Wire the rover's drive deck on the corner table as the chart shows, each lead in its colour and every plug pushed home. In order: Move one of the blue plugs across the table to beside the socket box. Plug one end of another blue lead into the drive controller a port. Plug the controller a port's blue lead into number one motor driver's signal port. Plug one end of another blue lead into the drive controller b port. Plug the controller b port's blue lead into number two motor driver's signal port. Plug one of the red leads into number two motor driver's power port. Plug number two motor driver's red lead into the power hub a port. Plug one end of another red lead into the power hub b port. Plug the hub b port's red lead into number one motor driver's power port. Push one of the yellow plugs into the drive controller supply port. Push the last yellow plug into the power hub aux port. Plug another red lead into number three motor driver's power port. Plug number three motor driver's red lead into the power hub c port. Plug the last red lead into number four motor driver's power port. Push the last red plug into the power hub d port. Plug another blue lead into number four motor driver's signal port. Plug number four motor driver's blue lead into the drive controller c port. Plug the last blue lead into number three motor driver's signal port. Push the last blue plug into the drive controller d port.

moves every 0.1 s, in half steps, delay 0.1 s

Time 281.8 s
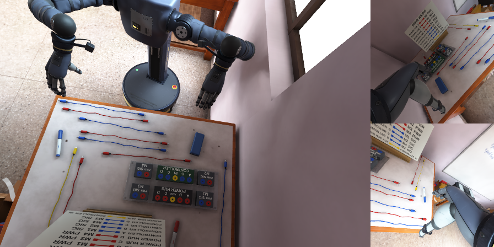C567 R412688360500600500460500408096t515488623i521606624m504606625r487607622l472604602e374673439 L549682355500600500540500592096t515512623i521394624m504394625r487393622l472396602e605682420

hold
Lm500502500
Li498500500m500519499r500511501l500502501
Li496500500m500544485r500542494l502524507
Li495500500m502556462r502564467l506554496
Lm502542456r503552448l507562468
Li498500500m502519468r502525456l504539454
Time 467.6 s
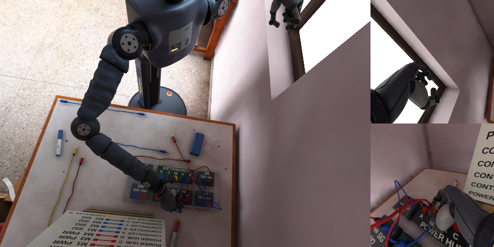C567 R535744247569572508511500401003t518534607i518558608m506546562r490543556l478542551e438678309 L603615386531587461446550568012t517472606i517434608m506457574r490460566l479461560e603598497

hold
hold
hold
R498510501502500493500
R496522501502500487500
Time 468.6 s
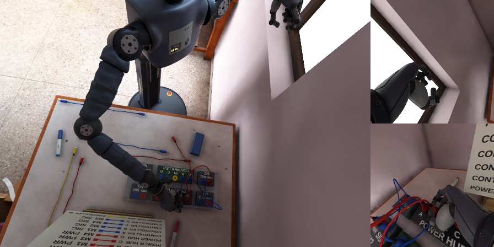C567 R535748247574567508511500401003t518534607i519558609m506546562r490543556l478542551e439682310 L603615386531587461446550568012t517472606i517434608m506457574r490460566l479461560e603598497

R498502501
Rt502512494i503487492
R496504501t502514493i503486491
R494506502t503516491i504484489
R494510502t502518490i504483488
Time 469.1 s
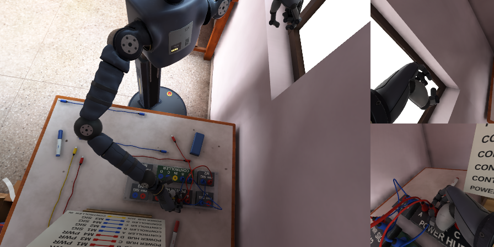C567 R535748247574567508511500401003t518534607i518558608m506546563r490543556l478542551e439682311 L604615386531587461446550568012t517472606i517434608m506457574r490460566l479461560e603598497

R494512502t502519489i504482487
R496514501
R496514499
R494514502
R494516502
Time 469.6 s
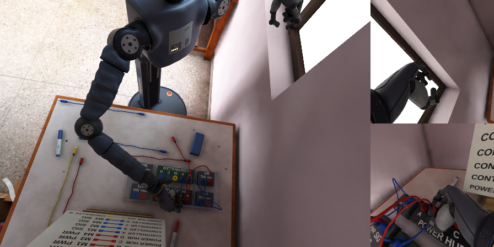C567 R534749247574567508511500401003t519534607i519558608m506546563r490543556l478542551e439683311 L604615386531587461446550568012t517472606i517434608m506457574r490460566l479461560e603598497

R495516504
R497516505
R499516504
R501516504
R499512502
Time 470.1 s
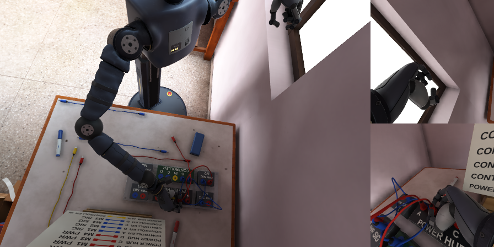C567 R534750247574567508511500401003t519534607i519558608m506546563r490543556l478542551e439683311 L604615386531587461446550568012t517472606i517434608m506457574r490460566l479461560e603598497

R497510503
R497510503
hold
hold
R497514503t500510495i502490495
R497516503t499500500i500499500
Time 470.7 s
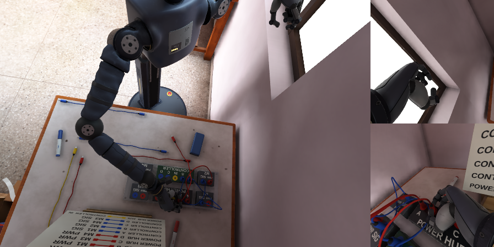C567 R534750247574567508511500401003t519534607i519558608m506546563r490543556l478542551e440683311 L604615386531587461446550568012t517472606i517434608m506457574r490460566l479461560e603598497

Rt500498500i500501500
R499510502t499497501i499503500
R499496502t500496501i499504500
R494480502t499494501i498508500m500499503r500499502l500499502
R481458499t499497500i499506500m500499506r500497503l501497504
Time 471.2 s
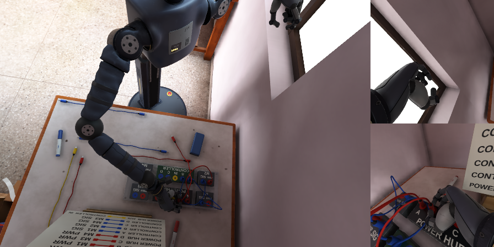C567 R534750247573568509511500401009t519530607i519561608m506546563r490543556l478542551e438682311 L604615386531587461446550568012t517472606i517434608m506457574r490460566l479461560e603598497

R468440497502502499500t499499499i499504500r500498506l500498504
R476432505507508510500t499501499m500500506r500499504l500499506
R492428515514514521500m500499505l500500504e481432485
R500422523520518527500m500499505r500500502l501500504e489434484
R501416525525520530500r500500502
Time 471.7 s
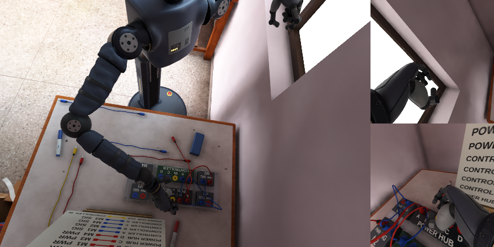C567 R529734249567574508503508400012t518528607i518566608m506544572r490541562l478540558e431667308 L603615386531587461446550568012t517472606i517434608m506457574r490460566l479461560e603598497

R502416529528518531500
R501414533530516531500r500500502
R502420541530516531500r500500502
R502428551528514531500
R501444568525514534500r500500502
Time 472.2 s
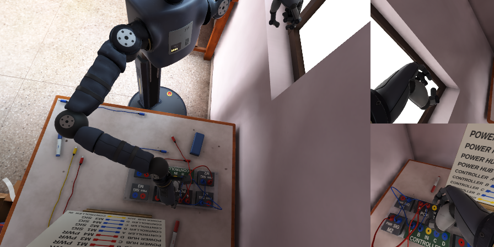C567 R528713258547586518481530407012t518528607i518567608m506543574r490541565l479540559e436658304 L603615386531587461446550568012t517472606i517434608m506457574r490460566l479461560e603598497

R502458585523516535500e542478481
R500472600521516536500e544480481 Le504502499
R500486608521516536500e549484482
R499498613521516536500e560498483
R501504612521514536500e562498484
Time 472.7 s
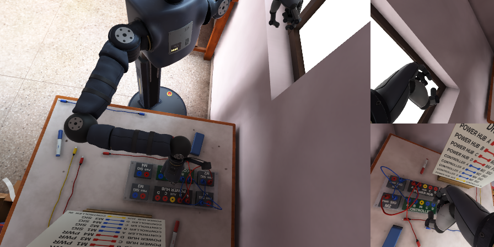C567 R526705283523593530457538418012t518528607i518567608m506543574r490541566l479540559e448654300 L603615386531587461446550568012t517472606i517434608m506457574r490460566l479461560e604598497

R500518608521514536500e564490485
R500530600521516536500e567478487
R502546585519516536500e574474489
R502560572516516539500e583480492
R502572558514516540500e595482497
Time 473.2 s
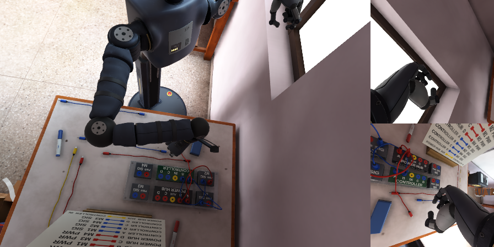C567 R525713309499590544435533432012t518528607i518567608m506543574r490540566l479540559e466650297 L603615386531587461446550568012t517472606i517434608m506457574r490460566l479461560e604598497

R501578546512516540500e601486504
R500578537507518540500e599504511
R501574533507518538500e592528517
R501564531508516535500e576544519
R500552529506514529500e562536519
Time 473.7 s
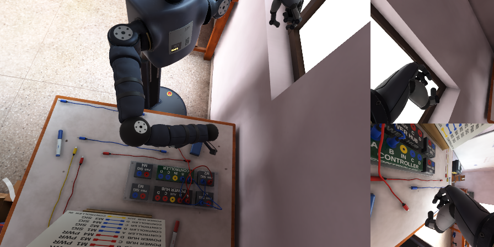C567 R524732321475580554417511446012t518528607i518567608m506543574r490541566l479540559e490653300 L604615386531587461446550568012t517472606i517434608m506457574r490460566l479461560e604598497

R499534525504510522500e549522517
R499520519504508513500e531512512
R499510511
hold
hold
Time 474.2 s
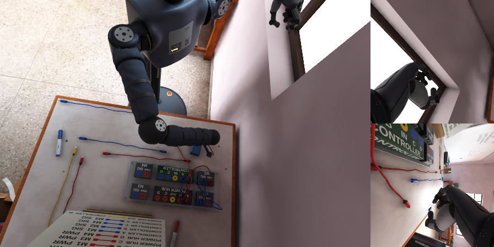C567 R524739326468574559412500453012t518528607i518567608m506543574r490541566l479540559e498657302 L604615386531587461446550568012t517472606i517434608m506457574r490460566l479461560e604598497

hold
hold
R500510500e502510501 L500510500e500510500
R500526500e502526501 L500526500e500528500
R500540500e502542501 L500542500e502542499
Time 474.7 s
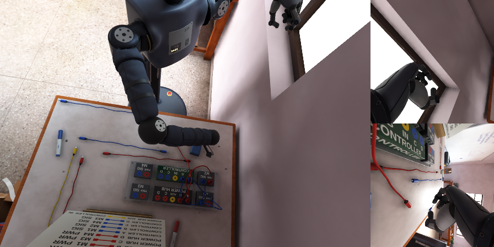C567 R524740326468574559412500452012t518528607i518567608m506543574r490541566l479540559e498657302 L603617386531587461446550568012t517472606i517434608m506457574r490460566l479461560e604599497

R500546500e502546501 L500548500e502544499
R500544500e502544501 L500544500e500542500
R500534500e500538500 L500534500e498538501
R500518500 L498518501e498524499
L498504501
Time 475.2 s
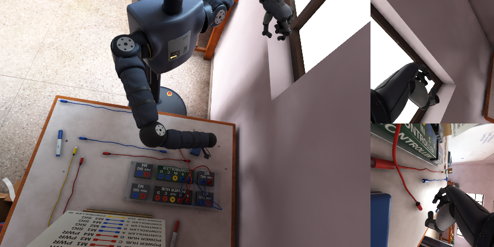C567 R524751326468574559412500452012t518528607i518567608m506543574r490541566l479540559e498668303 L604628386531587461446550568012t517472606i517434608m506457574r490460566l479461560e604610497

hold
hold
hold
R501518502501498502500
R502534501
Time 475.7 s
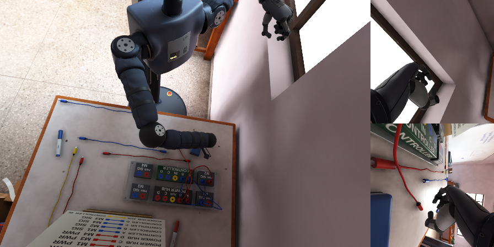C567 R524751326468574559412500452012t518528607i518567608m506543574r490541566l479540559e497669302 L603628386531587461446550568012t517472606i517434608m506457574r490460566l479461560e604611497

R501540502
R501534502
R501528502
R500520500
R500514500
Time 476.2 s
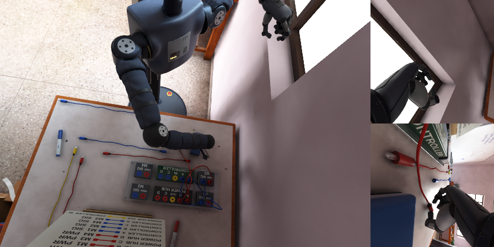C567 R524761326467574559412500452012t518528607i518567608m506543574r490541566l479540559e500676305 L603628386531587461446550568012t517472606i517434608m506457574r490460566l479461560e604611497

R500510500
hold
Ri500499500
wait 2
R498504501t501504500i501495500
R498506501
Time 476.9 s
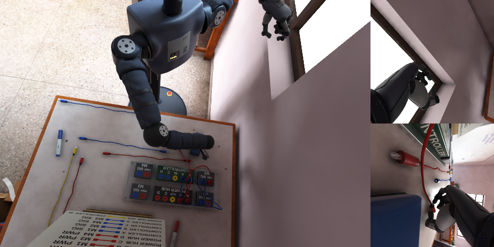C567 R524762326467574559412500452012t517528606i517566608m506543574r490541566l479540559e501677305 L603628386531587461446550568012t517472606i517434608m506457574r490460566l479461560e604611497

R500506500i501495500
Rt500503500i500495500
Ri501495500
Ri501495500
Rt500502500i500495500
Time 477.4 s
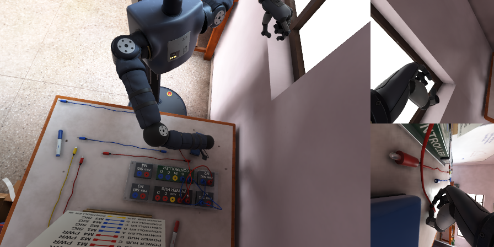C567 R524762326467574559412499452005t517533606i518563608m506543574r490541566l479540559e500677305 L603628386531587461446550568012t517472606i517434608m506457574r490460566l479461560e604611497

Rt500502500
Rt501503500i501495500
Rt500498500i500497500
Rt501504497i501493497m500500499r500500499l500500499
Rt502511494i503487493m500500497r500500497l500500497
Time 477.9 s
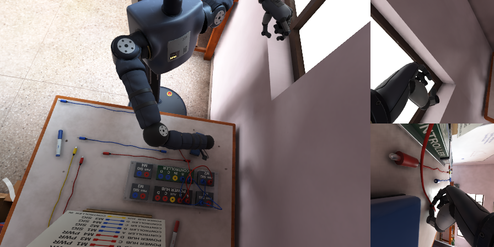C567 R524762326467574559412499452003t517534606i518561608m506543574r490541566l479540559e500677305 L603628386531587461446550568012t517472606i517434608m506457574r490460566l479461560e604611497

Rt503517490i504483489
Rt502516491i503484490m500500497r500500497
R502498501t502516491i503483490m500500497r500500497l501501498
R501486502m500500497l501501498
R501468498498498499500m500500497r500500497l500501498
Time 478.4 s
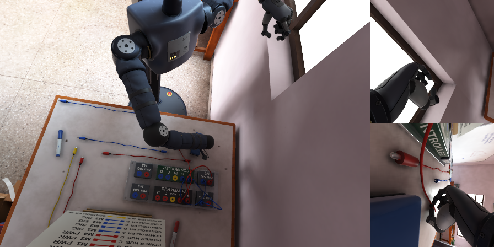C567 R524761327467574559412500452002t518535606i519560607m506543569r491540562l479540556e500676305 L603628386531587461446550568012t517472606i517434608m506457574r490460566l479461560e604611497

R504450491492498494500t501513493i503487493m500500497r499500497l500500498e490456488
R508432479484494488500t500508496i502491496m500500497l500500498e485436486
R517412464476488482500t499507496i500493496m500500497r500501497l500500498e477418484
R528398454473480479500t500506497i498493496m500500497l500501498e483410490
R536396452472472477500m500501498r500501498
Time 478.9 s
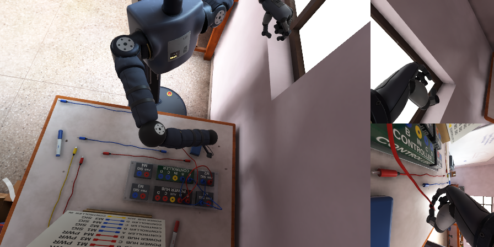C567 R527744320472584546416502446002t517535606i519559608m506544565r490541558l479541552e496658301 L603628386531587461446550568012t517472606i517434608m506457574r490460566l479461560e604611497

R538400451477464478500
R538406451479460479500t501507496m500501499r499501499
R541414448481456478500
R541426448485454477500
R541438448487454477500t501508496i502492495r500501499e468454503
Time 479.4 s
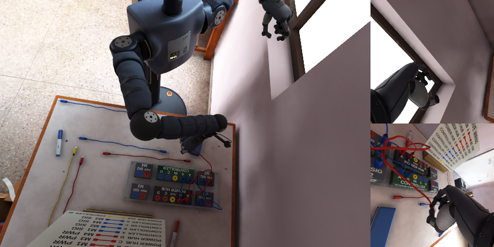C567 R537722307479595521438504422002t517535606i518559608m506545563r490542556l478542551e492642302 L603628386531587461446550568012t517472606i517434608m506457574r490460566l479461560e604611497

R541450448489454476500t501510495i502490494e465464502
R541460447491454478500t501512494i502489493e460476499
R539466447493452477500t502514492i503487492e455488496
R540472445495452476500t502515491i503485491e450496494
R540478443497454476500t502516490i501484489
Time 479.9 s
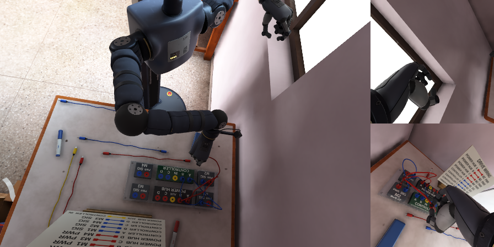C567 R550708291496600506482505402001t517536605i524559608m506545563r490543556l478542551e479634301 L604628386531587461446550568012t517472606i517434608m506457574r490460566l479461560e604611497

R539484441498454473500t503515492i496485490
R538492439502456472500t505516492i500483489
R540504436504456470500
R539518433507458467500e457542489
R536536431511462466500e468550491
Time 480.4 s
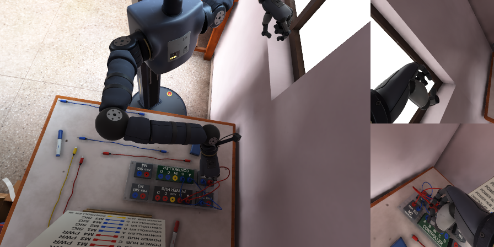C567 R562705275517598510525505403001t518536606i518559608m506545563r490543556l478542551e467642299 L603628386531587461446550568012t517472606i517434608m506457574r490460566l479461560e604611497

R533552434514464463500e478566490
R527570442515470460500e487576491
R520584453517478460500
R512594461519484463500
R506590463515492466500
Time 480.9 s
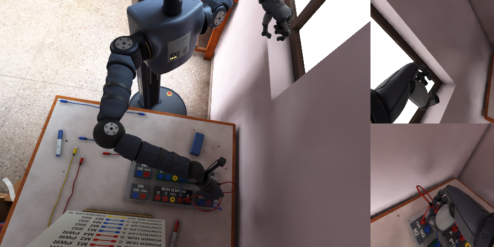C567 R570719262539587528551505414000t519536605i518558608m506545563r490543556l478542551e465657297 L603628386531587461446550568012t517472606i517434608m506457574r490460566l479461560e604611497

R500582463513498471500
R497564459510504478500t501517490
R495548456508506485500
R495530456504506491500
R495522460501506496500
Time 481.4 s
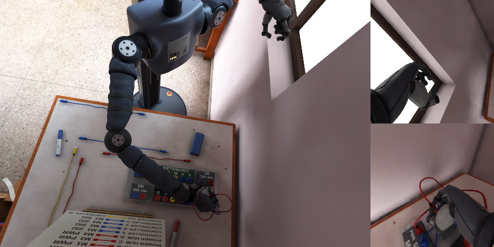C567 R571737251557573538554502416000t518536605i518559608m506545563r490543556l478542551e469684300 L603628386531587461446550568012t517472606i517434608m506457574r490460566l479461560e604611497

R497520468499506496500
R497524476499506498500t501512494i503487493l500500499
R498524486t501508497i502491496m500501499r500501499l500501499
R499522496t500507497
R500514500r500501500
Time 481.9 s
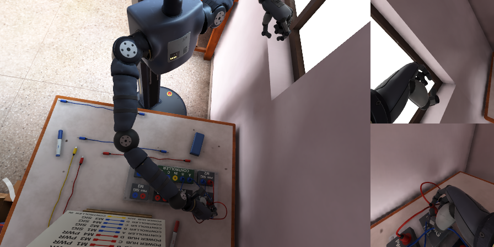C567 R570742244560572535550500414001t518536606i520559608m506545562r490543555l478542550e473688302 L603628386531587461446550568012t517472606i517434608m506457574r490460566l479461560e604611497

Rt501510495i501490494m500500501
Rt501512494i501488493l500499501
Rt502514493i502486492
Rt502516491i503484490
Rt502518490i504483489
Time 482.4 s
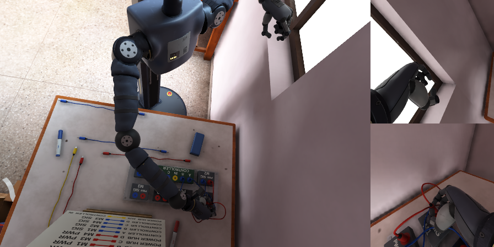C567 R570744244560572535550500414002t517536606i518559608m506546563r490543555l478542551e474689302 L603628386531587461446550568012t517472606i517434608m506457574r490460566l479461560e604611497

R504508501503500495500t503518489
R512518505505500490500i503482488
R512524505505500490500
R507520502
R501512502
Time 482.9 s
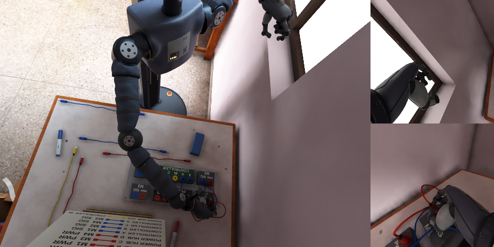C567 R572747245564568537550500413001t518536606i519558608m506546563r490544555l478542551e477693304 L603628386531587461446550568012t517472606i517434608m506457574r490460566l479461560e604611497

R498506501
R496504499
R496506501
R496506499
R496506499
